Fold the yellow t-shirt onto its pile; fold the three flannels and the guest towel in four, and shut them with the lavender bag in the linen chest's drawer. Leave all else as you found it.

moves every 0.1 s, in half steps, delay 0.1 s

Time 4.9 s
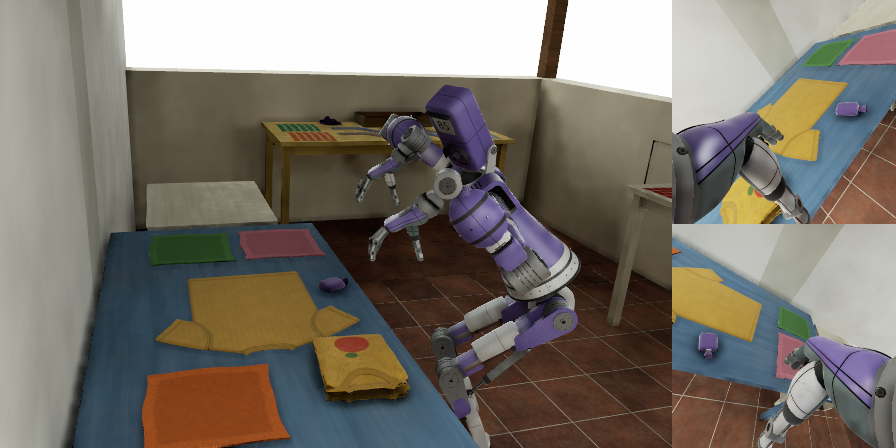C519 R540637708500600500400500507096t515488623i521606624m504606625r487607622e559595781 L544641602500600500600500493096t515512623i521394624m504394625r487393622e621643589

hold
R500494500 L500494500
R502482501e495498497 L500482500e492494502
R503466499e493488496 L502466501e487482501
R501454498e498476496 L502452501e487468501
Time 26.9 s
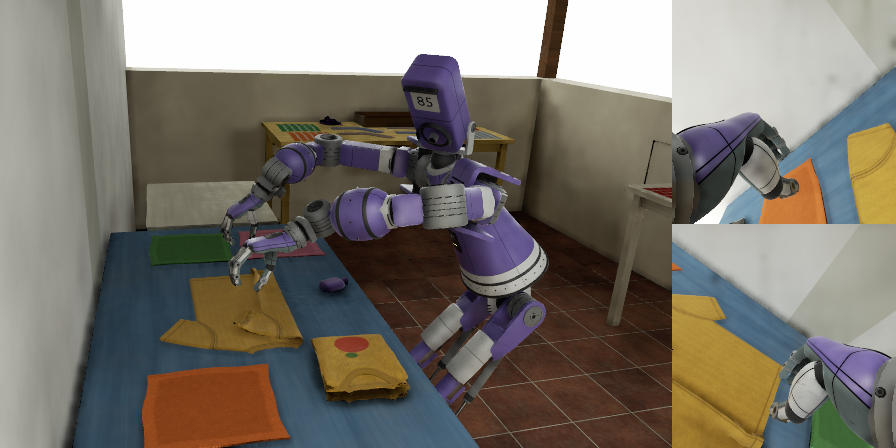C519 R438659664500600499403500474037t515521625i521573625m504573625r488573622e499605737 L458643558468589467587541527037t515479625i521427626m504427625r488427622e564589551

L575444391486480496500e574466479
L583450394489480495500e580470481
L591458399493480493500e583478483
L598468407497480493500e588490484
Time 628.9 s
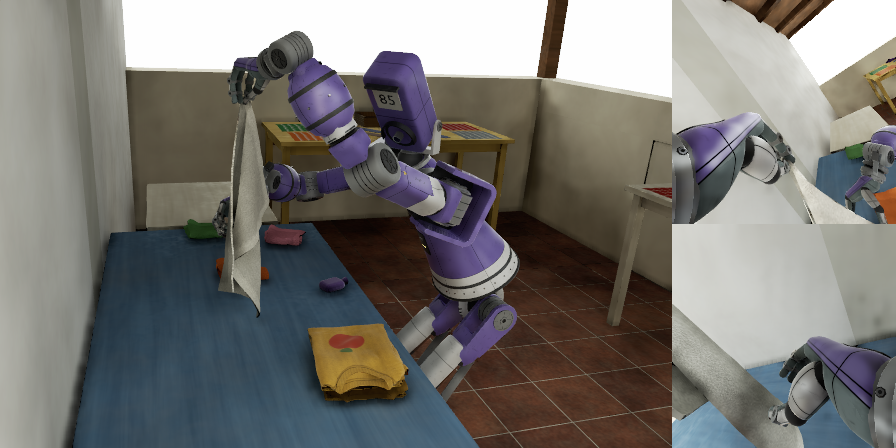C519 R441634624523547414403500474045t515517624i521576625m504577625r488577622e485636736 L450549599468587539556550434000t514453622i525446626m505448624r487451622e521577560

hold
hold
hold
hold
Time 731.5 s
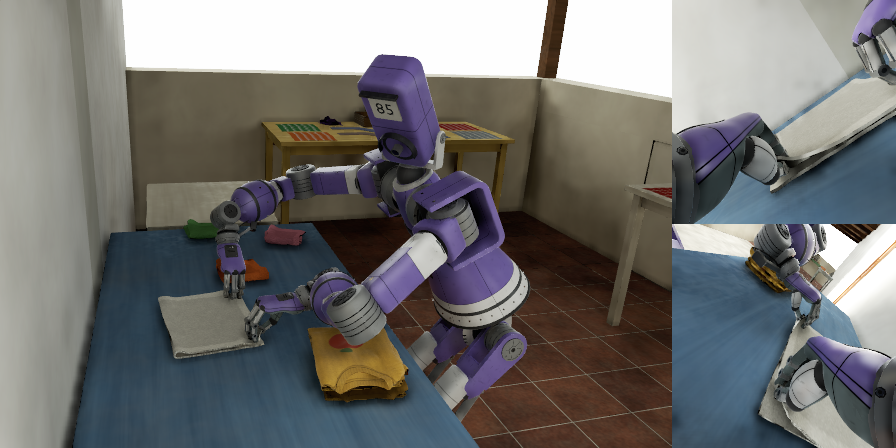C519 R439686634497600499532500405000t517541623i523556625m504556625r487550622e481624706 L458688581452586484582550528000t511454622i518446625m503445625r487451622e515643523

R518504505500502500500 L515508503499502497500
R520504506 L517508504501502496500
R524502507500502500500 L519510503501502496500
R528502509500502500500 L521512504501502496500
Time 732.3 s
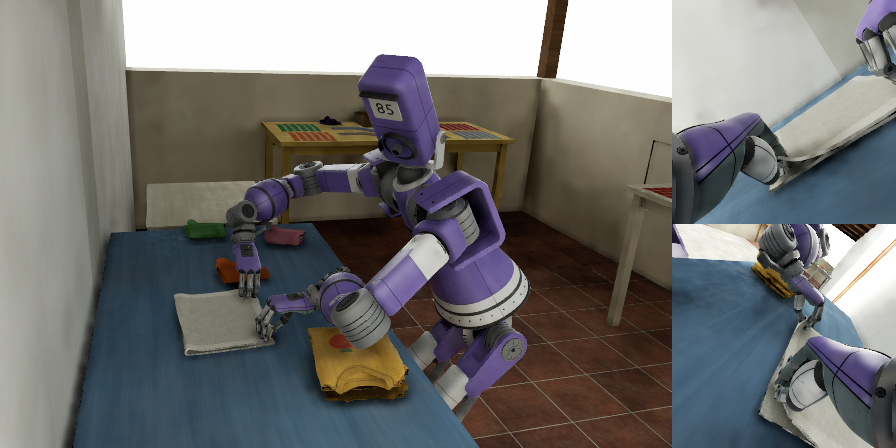C519 R450687636497600499529500404000t517541623i523556625m504556625r487550622e487623713 L465688582454588486584548526000t511454622i518446625m503445625r487451622e517644522

R538504511500502500500 L533518508
R529504510500502500500 L527518506500502493500
R514504504 L517518504500502493500
hold
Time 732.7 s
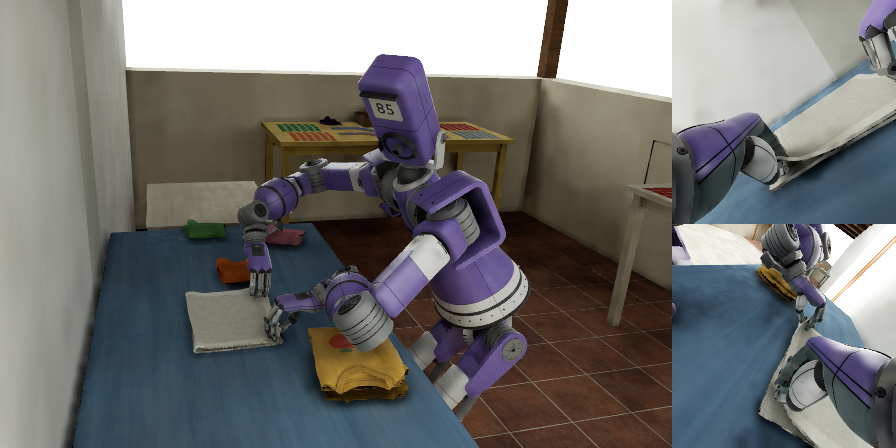C519 R456687638496600499527500404000t517541623i523556625m504556625r487550622e491622718 L470688584455588487585547525000t511454622i518446626m503445625r487451622e518645521

hold
R499502502i497482493 L509512501t507477488i501518492
R499500504t501518492i498488495m500494497r500502500 L512506501t506485493i502513494m501506497r500498500
R498500506t499503499i499497499m500500499r500507500 L509504501t504500500i502503498m501500499r500493500
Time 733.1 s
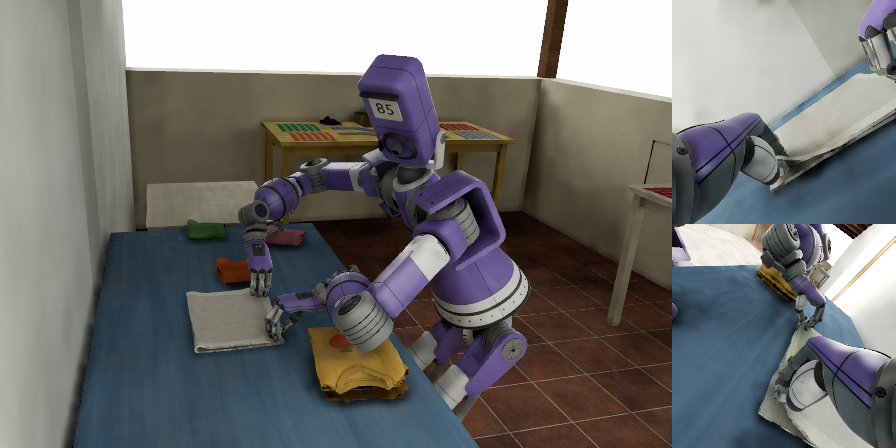C519 R457687638496600499527500404000t516541623i521556625m504556625r487551622e492622718 L471688584456589487586546525000t512454622i521446625m504444625r487450622e518646521

R498500506t499495501i500502500m500502500r500508500 L504502501t503508502i500498500m500499500r500492500
R498500506t499490501i500505500m500506500r500509500 L503500502t503514503i499494500m500496500r501490499
R497498508t499493501i500503500m500503500r500504500 L502498501499500497500i499496500m501499500r500496500
R496498507t499492501i500507500m500507500r500506500 L503498502t503517502i499492499m501494499r500494500
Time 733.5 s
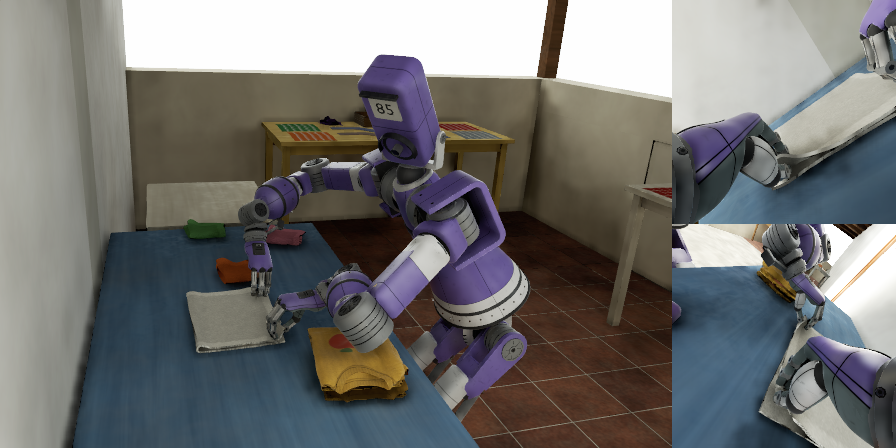C519 R456686640497600499527500404010t515535624i521560625m504560625r487560622e492622718 L471687584457589487586545525002t514459623i521442625m504441625r488441621e518646521

R497496505t500497500i500504499r500503500 L506498502i500497500m500498500r500498500
R498496503t500496500i500507499m500507500r500505500 L506498502501500496500t502518501i500495500m500495500r500495500e496492499
R499494504t500498500i500504500m500503500 L506498502t501517501r500496500
R499496504499500497500t500496500i500504501m500503500r500505500 L506498502t500517501i500496500m500495500r500495500
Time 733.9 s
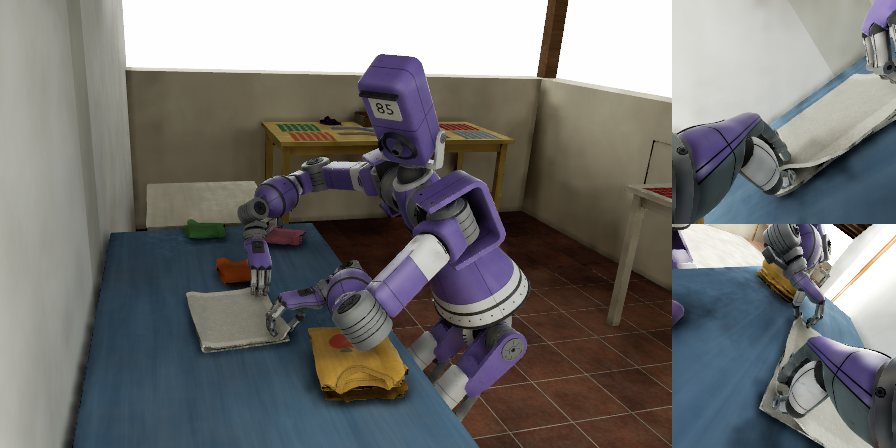C519 R456685641497600500527500404023t515529624i521567625m504567625r487565622e493621719 L472686584459590487587543525020t517471623i521436625m504436625r487436622e518644521

R499496502t500496500r500504500 L509498501501502498500t500516501i500497500m500496500r500496500
R500494500 L511498502501502496500t499514501i500497500r500497500
R500492500t500497500m500501500r500502500 L511498502502502494500t499512501i500497500m500497500r500497500
R500492500 L515498503502504489500t498509501
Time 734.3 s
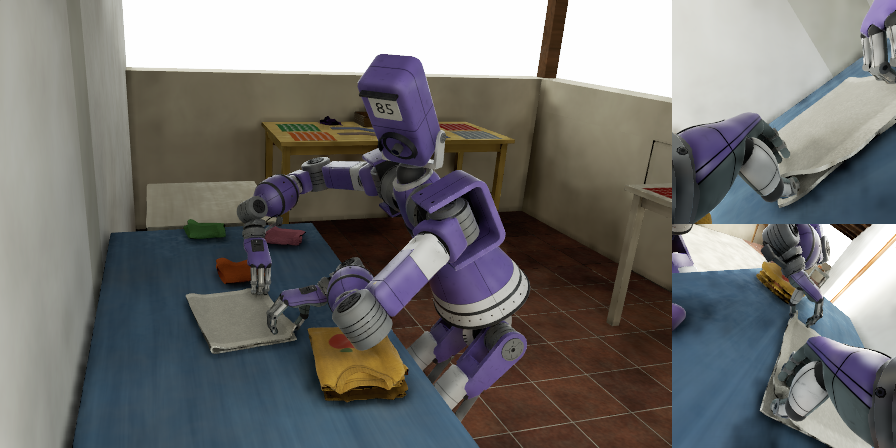C519 R456684641498600499527500404029t515525624i521569626m504569625r487569622e493621719 L474685585461591489588541524034t517481624i521432625m504432625r487431622e518644521

R500490500i500501500m500501500r500501500 L518498502503506488500t498506501i500498500m500498500r500498500
R500488500 L518496502504506486500t498504501
R500488500t500499500m500501500r500501500 L516496501503506485500t499501500i500501500m500501500r500501500
R498486499i500501500m500501500 L510494499503508485500t500489499i500505499m500503499r500506500
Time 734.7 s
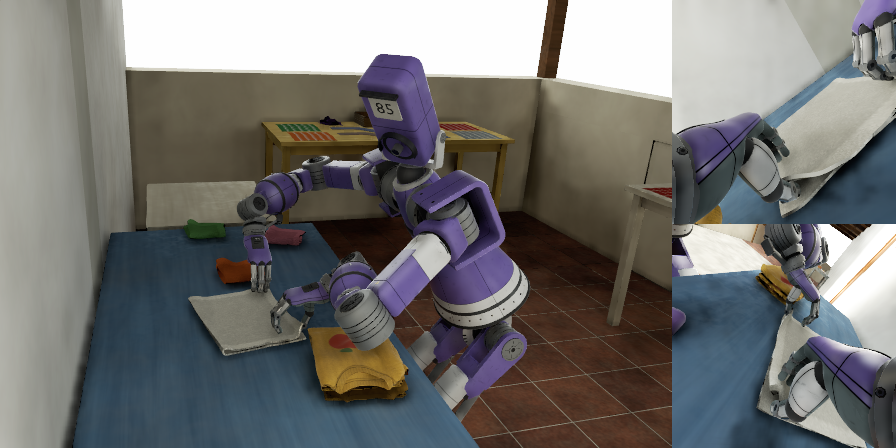C519 R456682641498600499527500404031t515524624i521570626m504570625r487570622e493620719 L478684585470595492593531521040t515485625i521430625m504430625r487430622e519643519

R498484496t500499500i500501500m500501500r500501500 L503492499504510483500t500496500i500499500m500501500r500498500
R497482491m500501500 L499486497504514483500t500496500i500496500m500496500r500496500
R496480485499500502500t500498500i500501500m500501500r500501500 L499484497503516485500i500494501m500494501r500494500e505466474
R493476478m500501500 L498482496503520485500m500496500r500497500e506460473
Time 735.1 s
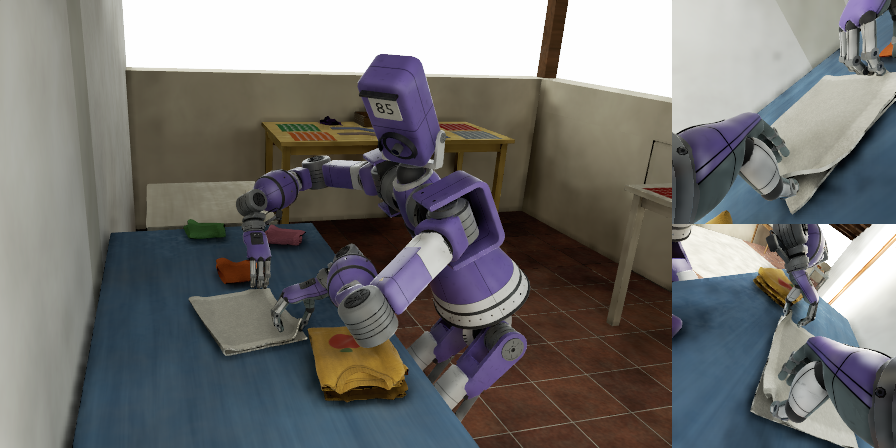C519 R455678640498600499527500404033t515523624i521571626m504571625r487571622e492620719 L479682585479598496597521514035t515480624i521429625m504430625r487429622e520639515

R491472474i500501500m500501500r500501500 L495478497503522485500t500501500i500498500m500498500r500498500e509458472
R488472471501500503500 L495478497501522484500m500499500
R488474471 L495478497501522484500i500499500m500499500r500499500
R492478476 L495482497501518488500m500499500r500499500
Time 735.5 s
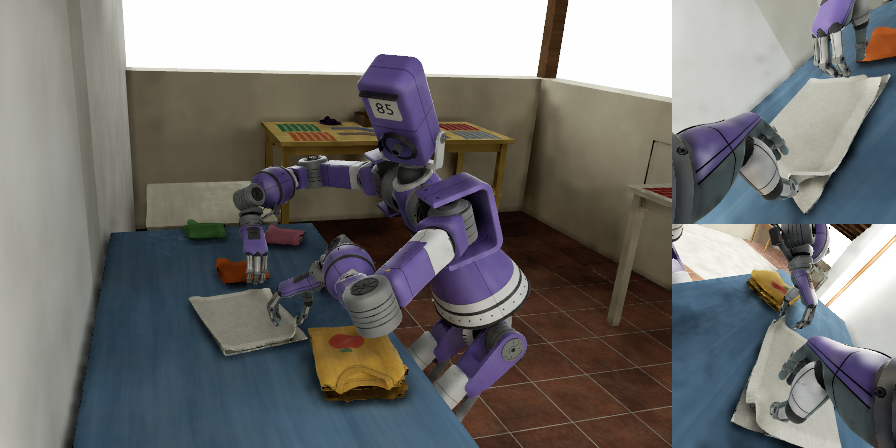C519 R453672634496600499527500404035t514522624i521572626m504572625r487572622e488619715 L478678584492600500600508497039t515480624i521426625m504426625r487426622e522629509

R494484484 L497486498501514491500
R497492491 L498494499
hold
hold
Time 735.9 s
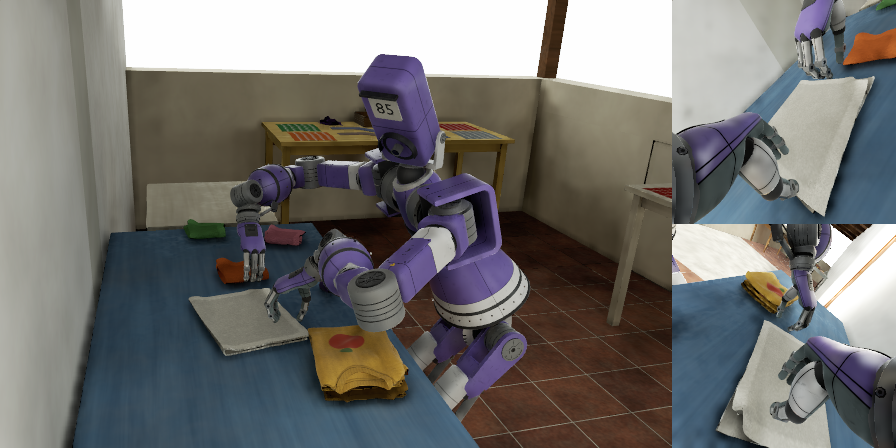C519 R452670631496600499527500404035t514522624i521572626m504572625r487572622e487618714 L478676584496600501599504491039t515480624i521426625m504426625r487425622e523626507

hold
R499500487t501495500i500505500m500505500r500506500 L502498501500504500500t500505500i500495500m500495500r500495500
R497500472500498500500t501493500i500507500m500507500r500507500e483496482 L502498501500508500500
R495500453500496500500t500494500 L502496501500514500500
R494502441500496500500 L503496502499518497500i500499500m500499500r500499500
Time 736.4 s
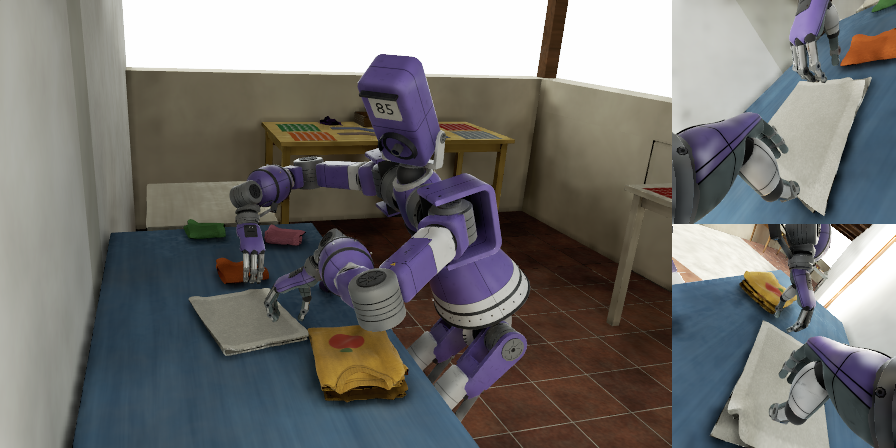C519 R452670627496600499528500404045t515517624i521577626m504577625r487578622e483618710 L478675584496600501599504487048t515484624i521422625m504421625r487421622e524625506

R493502431500496500500 L504494505499522497500
R492500425500494500500 L504494508499524497500
R491500427500494500500 L504496505499524497500
R492500430500494500500e469502438 L504498505501524498500e509482489
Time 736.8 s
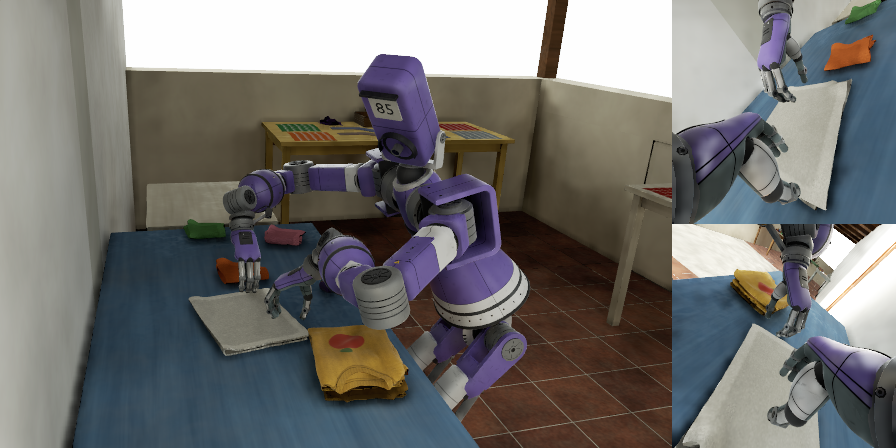C519 R450670613496600499532500405049t515515624i521579626m504579625r487579622e475620698 L479674585498600500596502471049t515485624i521421625m504421625r487421622e525623505

R492500432500494500500e472500438 L504498505501526498500
R493502435500494500500e477500441 L506498506498526499500
R493502438498494499500 L506498506498526499500
R494502441497494501500 L506498506501526498500
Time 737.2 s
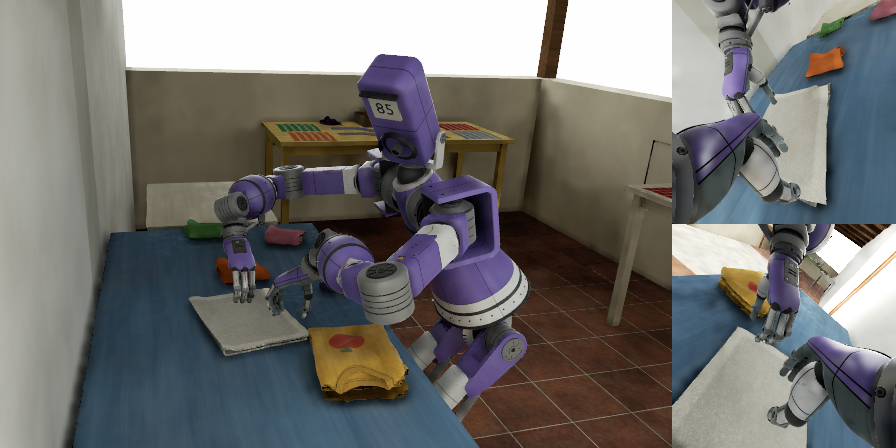C519 R448670598497600499536500407049t515515624i521579626m504579625r487579622e470621684 L480674587499600500589501454049t515485624i521421625m504421625r487421622e527620503

R494502443499496502500 L504498505501526498500
R495502446500496500500 L504500505500526500500
R494502451500494500500 L506500506500526500500
R495504453500494500500 L506500506500526500500
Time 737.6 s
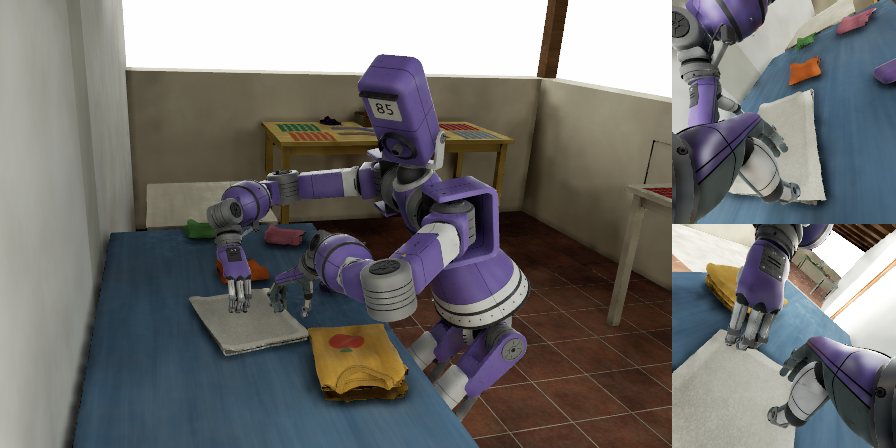C519 R447671587497600499540500408049t515515624i521579626m504579625r487579622e467622673 L481674588499600500578501437049t515485624i521421625m504421625r487421622e528618502

R496508456499496502500 L504504505498524499500
R497514457499496502500 L504510505500526500500
R497526462500494500500e500506457 L506522506500526500500
R496538466 L505532503500526500500
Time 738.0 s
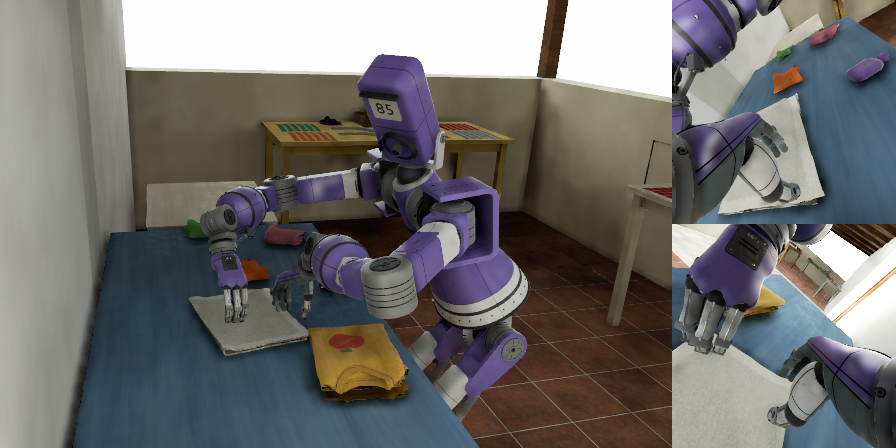C519 R446673577497600498543500410049t515515624i521579626m504579625r487579622e467623663 L482675589499600500565501424049t515485624i521421625m504421625r487421622e527617502

R497544469500496500500 L506538506500526500500
R498544474499496502500 L504536505500522500500e492502504
R498536482 L503530502500518500500e492498504
R498526489500498500500 L503520502500512500500e495502504
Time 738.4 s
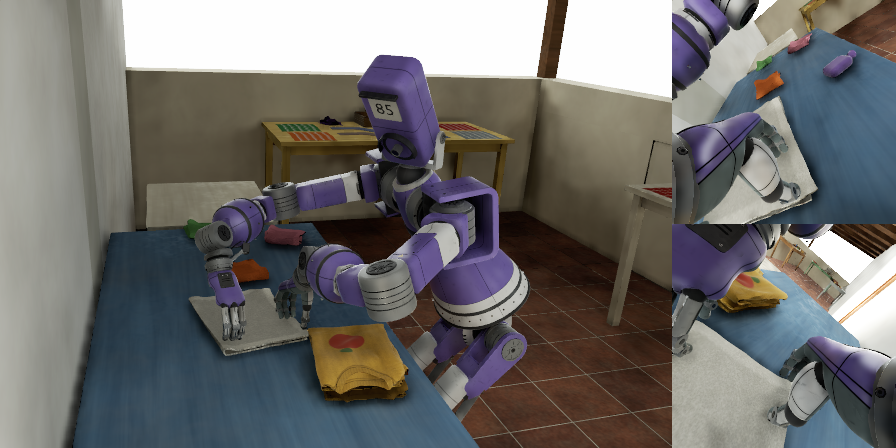C519 R445682571497600498546500411049t515515624i521579626m504579625r487579622e468627655 L483683590499600500551500414049t515485624i521421625m504421625r487421622e526618503

R500512493 L502512501500506500500
R501504498
hold
hold
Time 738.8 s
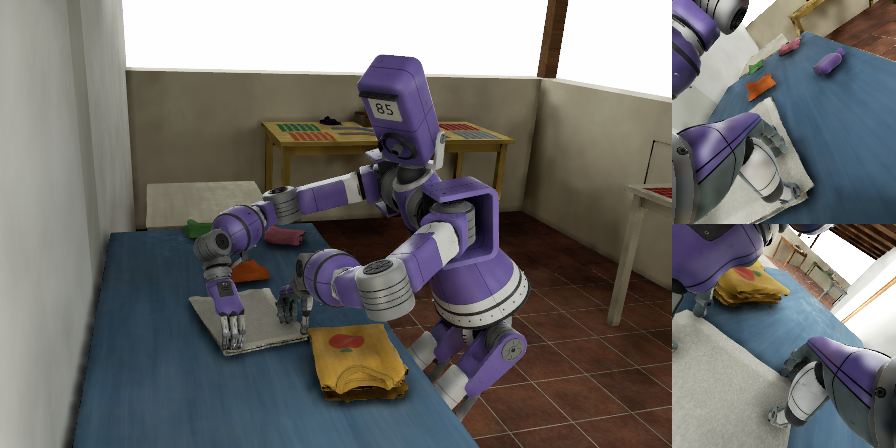C519 R445684570497600498546500411049t515515624i521579626m504579625r487579622e468628654 L483685590499600500547500412049t515485624i521421625m504421625r487421622e526619503

L500500500
R498504503 L499504502
R496508507 L499508502
R497510505 L499510502
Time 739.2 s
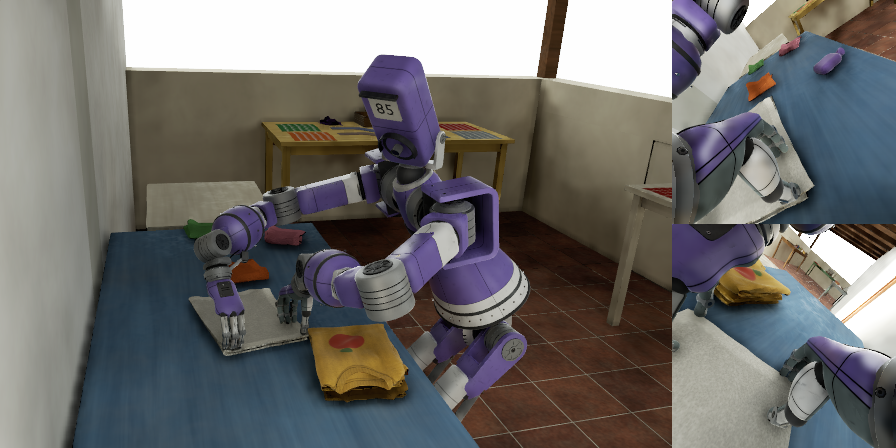C519 R445685571497600498546500411049t515515624i521579626m504579625r487579622e468629654 L483685590499600500547500412049t515485624i521421625m504421625r487421622e526619504

R499510502 L500510500
R500510500r501501500 L500510500
R500510500 L500510500
R500510500 L500510500
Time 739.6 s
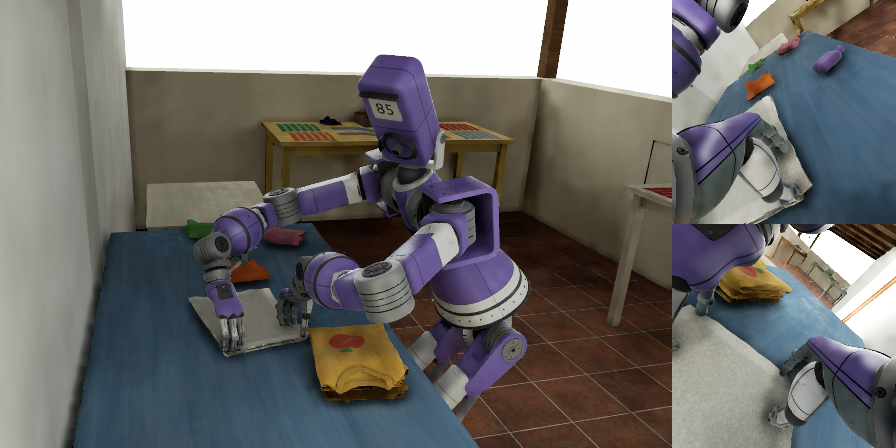C519 R445687571497600498546499411049t515515624i521579626m504579625r488579622e469629654 L483687590499600500547500412049t515485624i521422625m504421625r487421622e526620504

hold
hold
R499510502 L501510498499500497500
Rm500501501
Rt501500500i499500499
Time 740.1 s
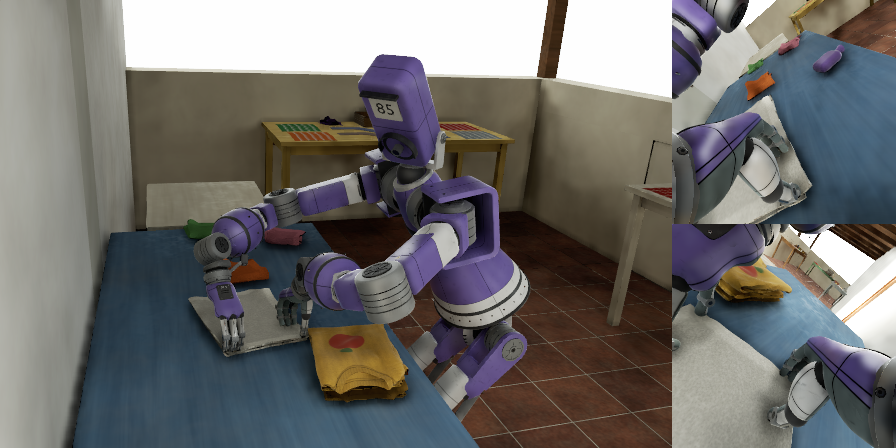C519 R445687571497600498546499411049t515515624i521579626m504578625r488580622e469630654 L483687591499600500547501412049t515486624i521422625m504422625r487421622e526620504

L501508498i501499500m500499501
Lt501499500
R500510500
Ri500500501m500502501 L501510498i500499500
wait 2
Rt500502500i500499500m500499500r499498500 Lt501497500i500501500m500501500r500502500
Rt501510499i500495499m500497499r499493500 Lt501489499i500506500m500503500r500506500
R499512497t501521497i500489499m500494499 L502510497t502477496i500512499m500506499
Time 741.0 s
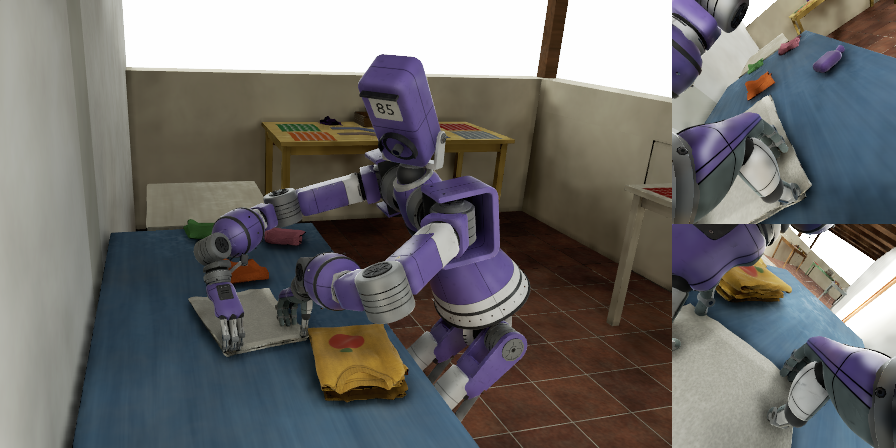C519 R445687571497600498546499411048t515515624i521578625m504578625r488579622e469630654 L483687590499600500547501412048t515485624i521422625m504422625r487422622e526620504

Rt503533492i500482497m500491498r500495500 L503508495t503466491i500519497m500510498r500505500
R502510497t503532490i500481496m500490498r500496500 L503508492t503470490i499520496m500512498r500505500
R501508498502500501500t502520493i500485496m500490498r500493500 L502508494t502484495m500510499r500507500
R501508498t500508498i500491498m500493500r500493500 L502508494t500495499i500509498r500507500
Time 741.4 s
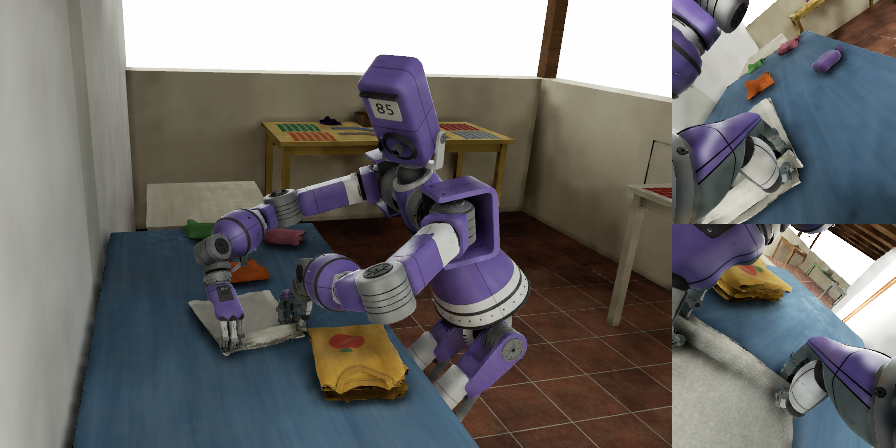C519 R445687570497600498546499411008t517542619i521563623m504567623r487570622e469630654 L484687590499600501547501412008t517457619i520435624m504432624r487430622e526620503

R502510497t499500501i500496500m500497501r500497500 L503510495t500501501i500505499m500503500r500503500
R502510497t498491503i500502501m500502501r500501500 L503510495t499510504i501500500m500500501r500499500
R502510497t498484504i500507502m500505502r500503500 L504510493t498517504i500496501m500498501r500497500
Rt498486504i500506502m500503502r500501500 L503510492t499514504i500497501m500499501r500499500
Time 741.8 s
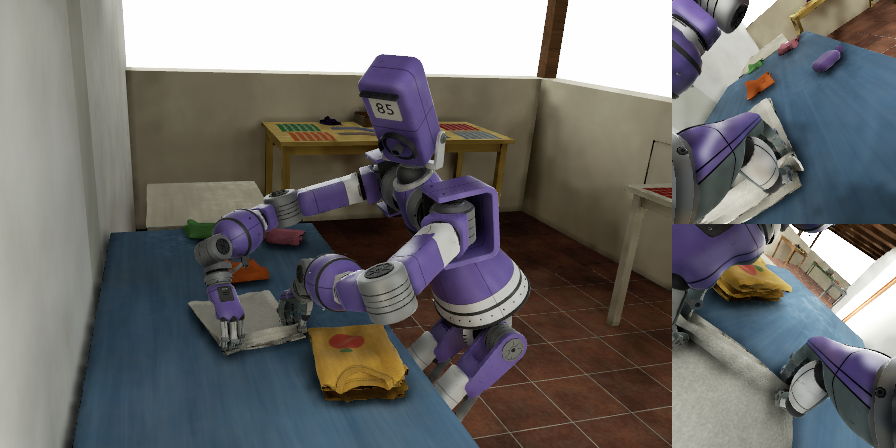C519 R445687570497600498546500411011t517538621i521562623m504565623r487567622e469630653 L484687590499600501547501412014t516463621i521435624m504433624r487432622e527621503

R502510497t498487503i500507502m500503502 L503510492t499512503m500500502
R501512498t499494502i500503502m500501502r500498500 L503512492t500505502i500500501m500501501r500503500
R501512498t500503500i500500501m500501501r500494500 L503512492t500496500i500501500m500501500r500505500
R501512498t501516496i500493498m500497499 L504512491t502481494i500510497m500505498
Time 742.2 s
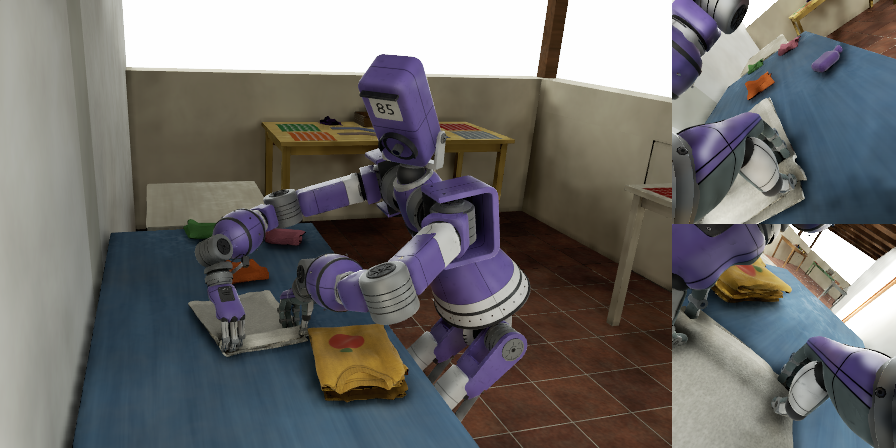C519 R446687569496600498546500411021t515529624i521565625m504566625r487566622e469630653 L484687589499600501547501412024t515471624i521433625m504431625r487434622e528620503

R502512497t503528490i500486495m500493498 Lt504469488i500517495m501509497r500503500
Rt504530486i499483493m500492497r500497500 L504510493t504470487i499517494m501509497
R501510498t503524489i499485495m500493498 L503508495t503478490i499515495r500501500
R501510498t502523489r500498500 L503508495t503479490i499516495m500508498r500502500
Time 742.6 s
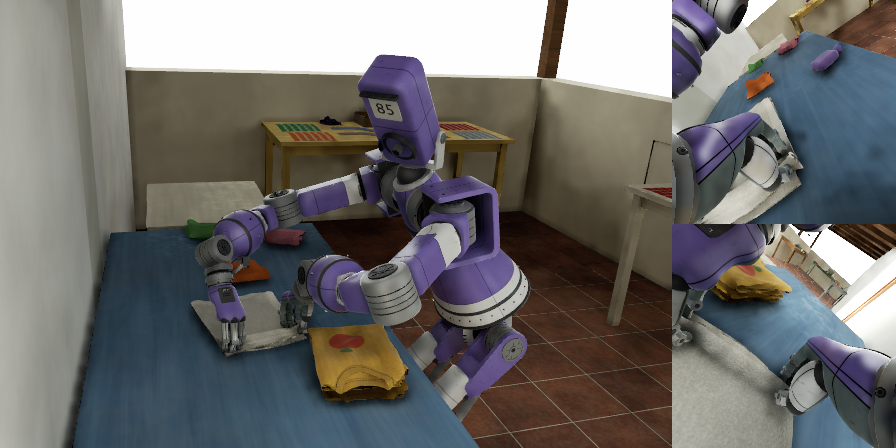C519 R446687568497600498546500411005t517541621i520561624m504561623r487562622e469630652 L485687588499600500547501412007t515458621i520437624m504435624r487437622e528620502

R499510497i500485495m501494498 L502510494i500517494m500509498
R501510496t502524488i500484494m501493498r501497500 L503510492t504478489r500503500
Ri500483494 Li499518493m500509497
R502512497m500493498 L504510493m500509497
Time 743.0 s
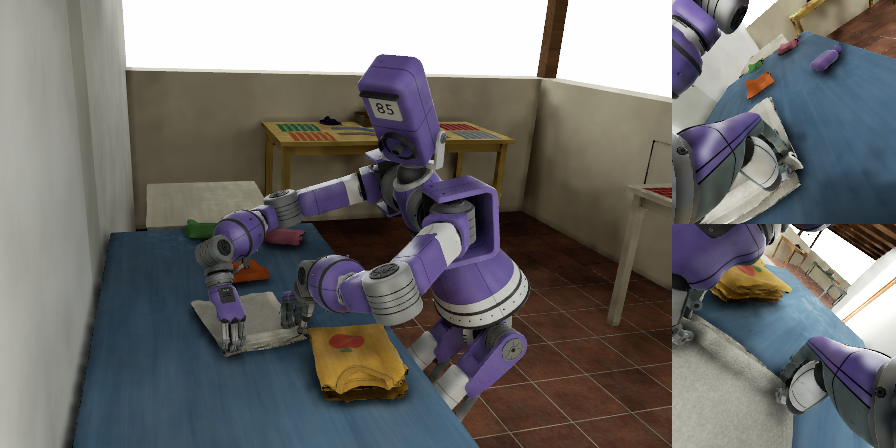C519 R446687568497600498546500411004t517541621i520560624m504560623r488560622e469630652 L485687587499600501547501412007t515458621i521437624m504436624r487439622e529620502

R503512495t502525488r500498499 L506510492t504478489i499519494r500502500
R503510495i499483493m500493497r500497499
R503510495t502526487 L503512492t504477489m501509497
Ri500482493m500493497 L504512493i499519493m501510497r500502499
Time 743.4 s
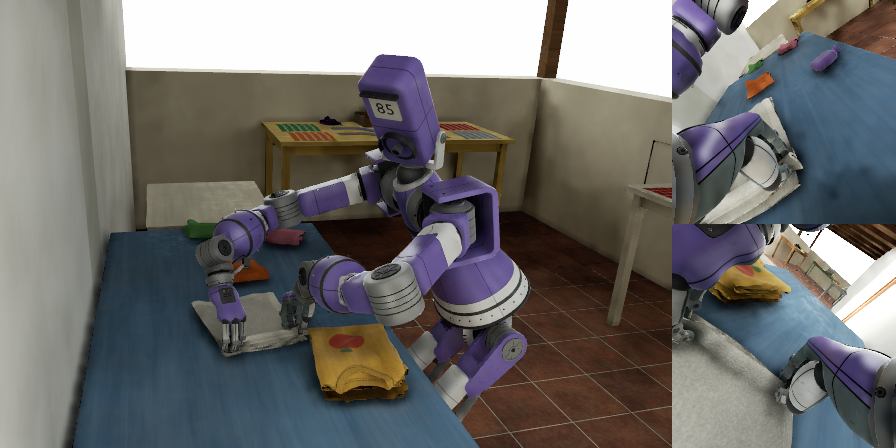C519 R447687567497600498546500411003t517541622i520560624m504560624r488558622e469630651 L485687587499600501547501412006t515458621i521437625m504436624r487439622e530620501

R502512497 L504510493
Ri500482493 Lt504476488i499520493
R501510498 L502512494r500502500
Rm500492498 Lm500509497
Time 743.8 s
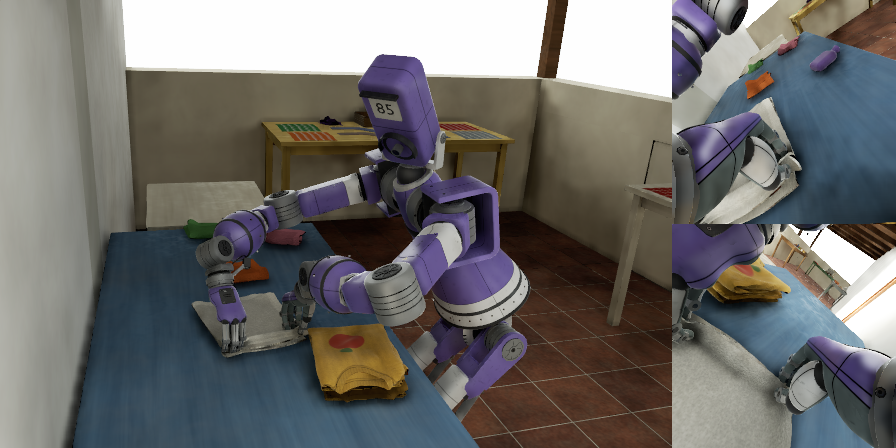C519 R447687567497600498546500411003t517541622i521559625m504559624r488557622e469630651 L485687587499600501547501412005t513458621i520438625m505438624r487441622e530620501

Lt506476488i500520492m500509497
Rt502527487r500498500 Lt506475488r500502500
Ri499482493m501492497 Lm500509497
Rr500498500
Rt502528486i498481492 L503510495t506475487r501503499
R501502503 L501502498i500521492m500510496
R498492506 L499492502
R493484510m500491496r500498499 L494482508
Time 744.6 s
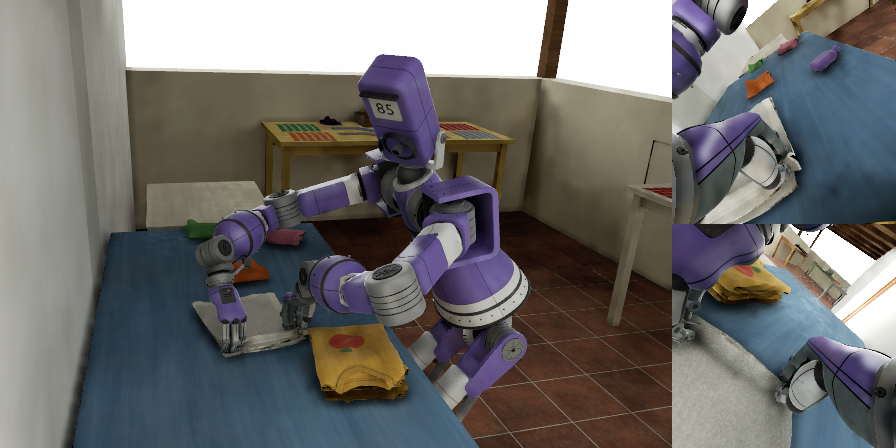C519 R447687567497600498546500411003t517541622i520560625m504559625r487557622e469630651 L485687586499600500547501412004t513458622i521438625m504438624r487441622e530620501

R494476513i501480492 L493474514498500499500t505474487
R492472516 L491472518
R489470519501500498500 L489472519498502499500
R489472519r500498500 L489472519m500510496
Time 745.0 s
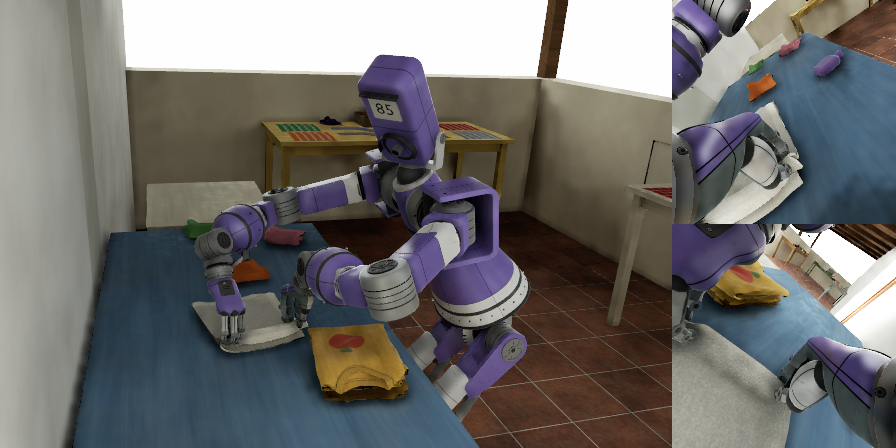C519 R445682570497600498546500411003t517541622i521560625m504559624r487556622e468627655 L484682589500600499547499412004t514458622i522439625m504439625r488442622e526617503

R489470519t502528485 L488470521
R488472521 L487472523r500503499
R488472521 L489472524t505473486
R487474523 L486472524
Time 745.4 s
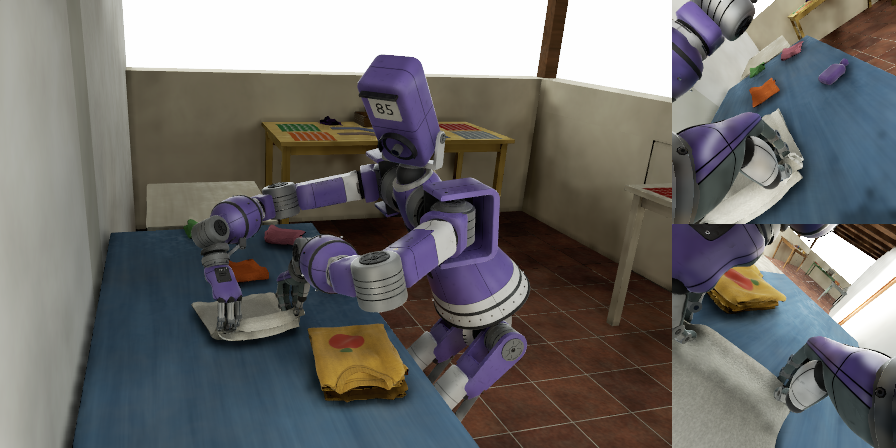C519 R443675574497600499547500411003t517541622i522560625m504559624r487556622e467624658 L481675594501600499546499411004t514458622i522439625m504439625r488442622e521615506

R487474523 L486474524e476482518
R486474524 L488476526e475482519
R486476524e496482517 L486476524
R487480523 L489480524
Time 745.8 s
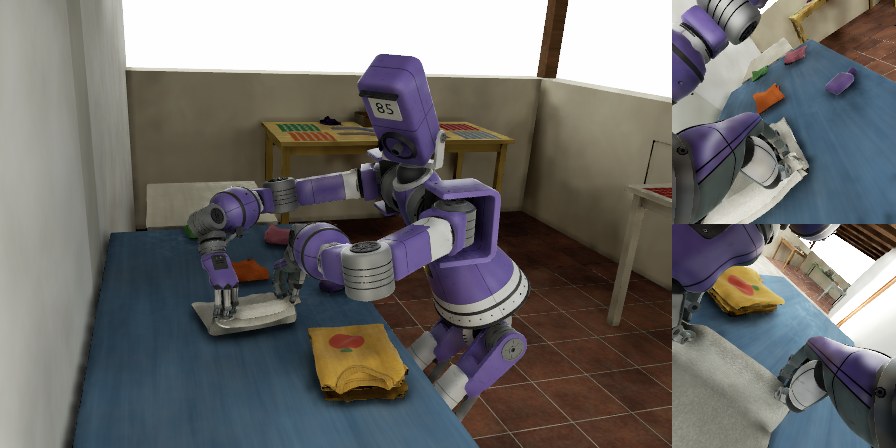C519 R440670579497600499547500412003t517541622i522560625m504559625r487556622e467622661 L479670599501600499546499411004t514458622i522439625m504439625r487442622e517612509

R488480521 L488480521
R491486518 L491486518
R494490513 L494490513
R496496507 L497496505
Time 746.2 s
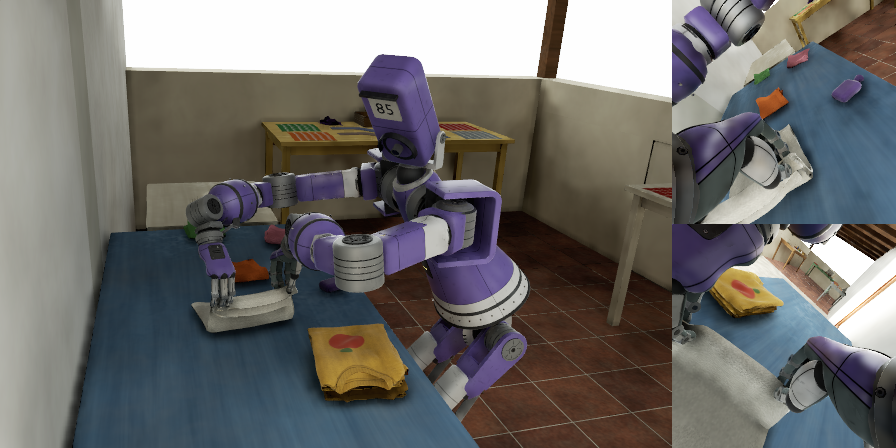C519 R438666584497600499547500411003t517541622i522560625m504559625r487556622e466619664 L476666604501600499546499411004t514458622i522439625m504439625r487442622e513610513

L499498502
R500500500
hold
hold
R497502505 L497502505
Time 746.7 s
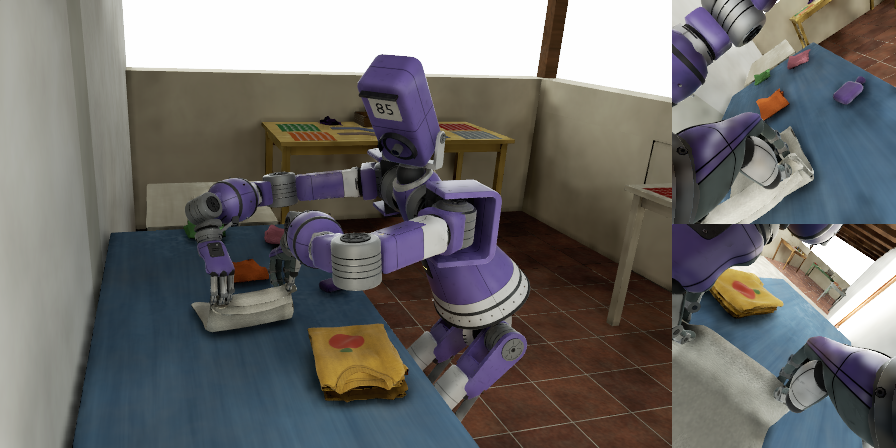C519 R438666584497600499547500412003t517541622i522560625m504559625r487556622e466619664 L476666604501600499546499411004t514458622i522439625m504439625r487442622e513609513

R494502508 L493504510
R493504514 L492504516500498500500
R489506519 L489506519502498501500
R487510523 L488508521
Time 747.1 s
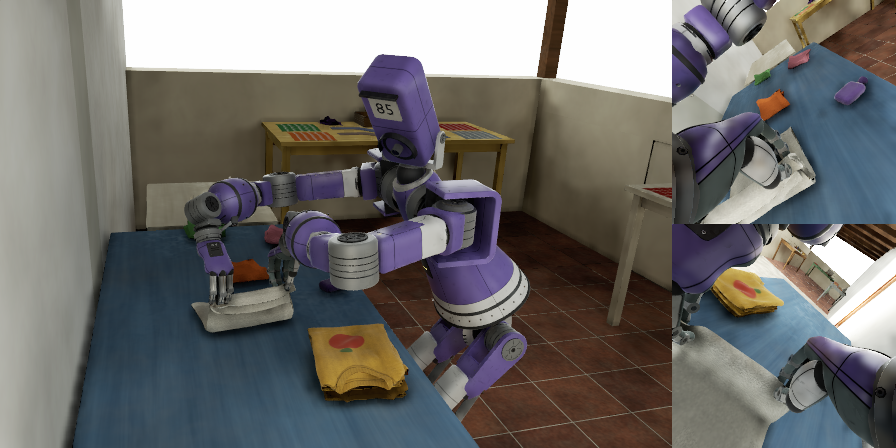C519 R437666586497600499547500411003t517541622i522560625m504559625r487556622e466620665 L475666606501600499547499412004t514458622i522439625m504439625r487442622e511610515

R487512523499500502500 L489510524
R489512524 L486512524
R489512524 L488514526
R488516521 L487516523
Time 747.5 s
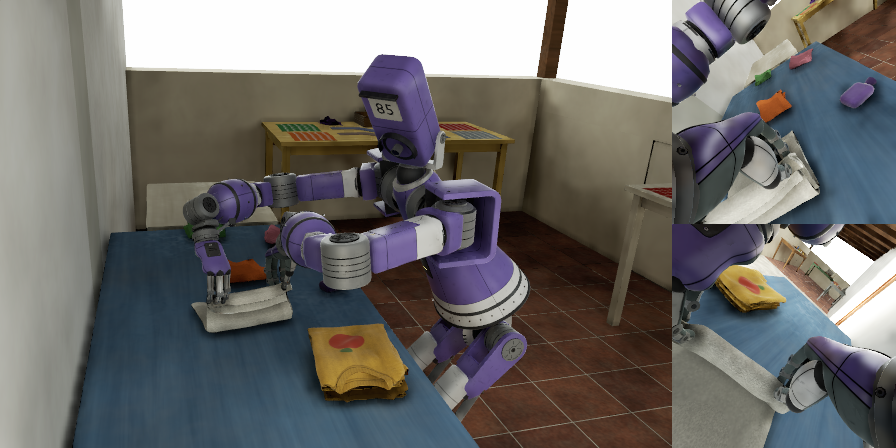C519 R434668591497600498546500411003t517541622i522560625m504559625r487556622e467621669 L473668611500600500547500412004t514458622i522439625m504439625r487442622e507612519

R488518521 L488518521
R489520519 L489518519
R489520519 L489520519
R491520518 L491520518e489508517
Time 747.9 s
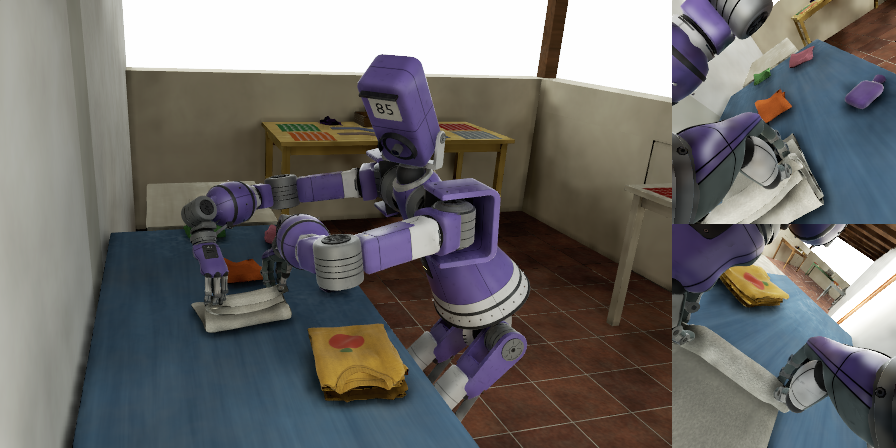C519 R432673596497600498547500411003t517541622i522560625m504559625r487556622e467623671 L470672616500600500547500412004t514458622i522439625m504439625r487442622e504615525

R492518516e501500503 L493520514e490506515
R493516510 L495516511
R494512508 L496512509
hold
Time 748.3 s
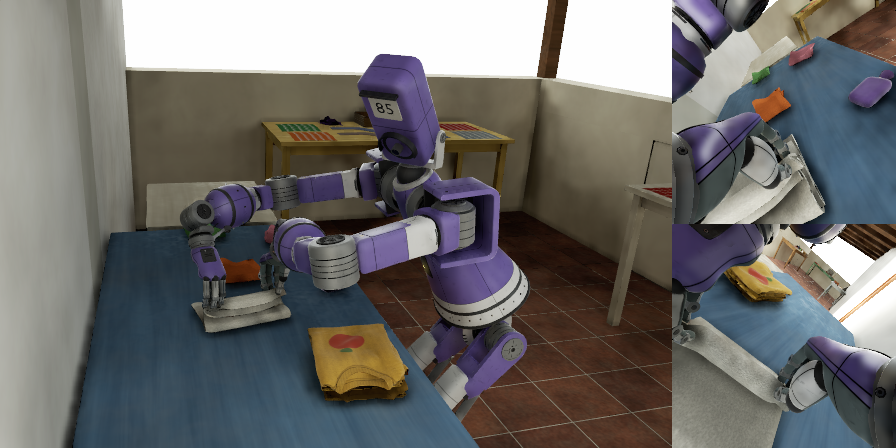C519 R430676599497600498547500411003t517541622i522560625m504559625r487556622e468624671 L468676619500600500547500412004t514458622i522439625m504439625r487442622e502617528

hold
hold
R500498500t502528486
R500496500t501520491i498485494m500494497r500500499 L500498500t504482491i498515494m500507497r500501500
Rt499501499i499497499m500502500r500507500 L500496500t502500499i498504498m500500499r500495500
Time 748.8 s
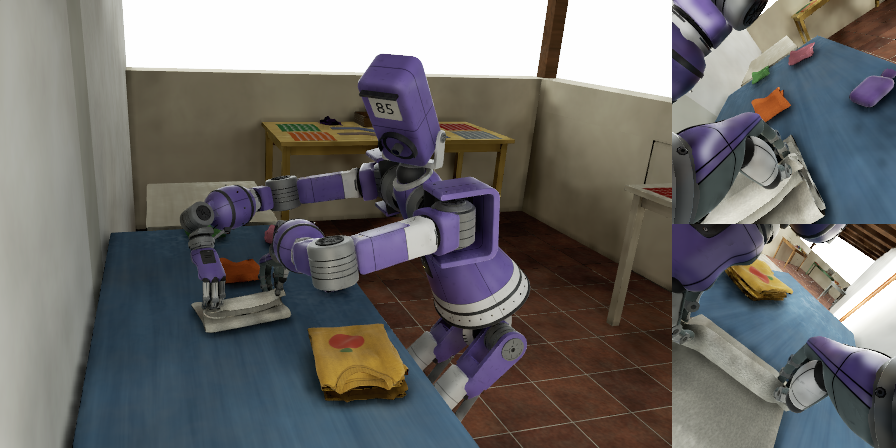C519 R430677599497600498547500411003t517541622i522560625m504559625r487556622e468624672 L468677619500600500547500412004t514458622i522439625m504439625r487442622e502617528

R500496500t498493502i499500500m500502501r500506499 L500494500t501509502i499500500m500499500
R499496502t498485502i501507500m500508501r501510499 Lt502516502i499493500m500493500r500490499
R499496502t498490501i501503500m500503500r501503500 L499496502t502511502i500496500m500497501r500496499
R499496502t499488500i501507500m500506500r500506500 L499496502t501513501i500492500m500493501r500493500
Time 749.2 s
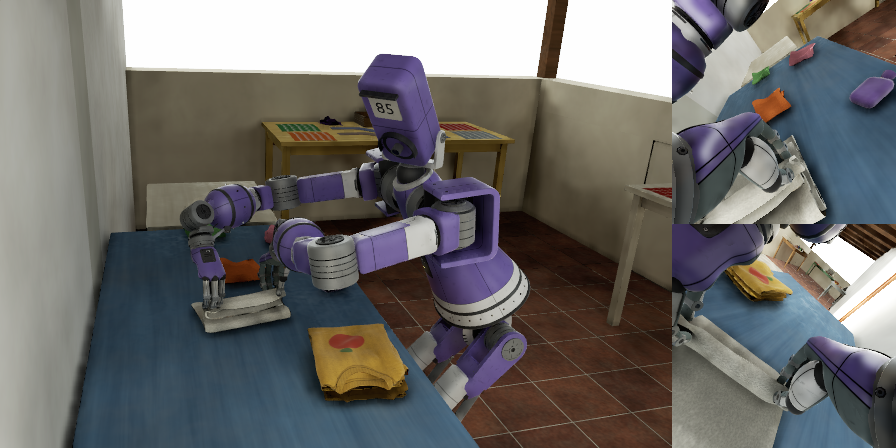C519 R430676599497600498547500411018t515531624i521563625m504564626r487564621e468624672 L468676619500600500547500412020t515470624i521435625m504435625r487435622e502616528

Rt500498500i500501500m500501500r500501500 L499496502t500503500i500498500m500498500r500498500
R500498500t500495500i500506500m500506500r500506500 Lt499506500i500493500m500493500r500493500
R499498502t500499500i499502500m500502500r500503500 L499498502t499500500i500498500m500498500r500498500
R499496502t500494500i500508500m500507500r500508500 L499496502t500506500i500493500m500493500r500493500
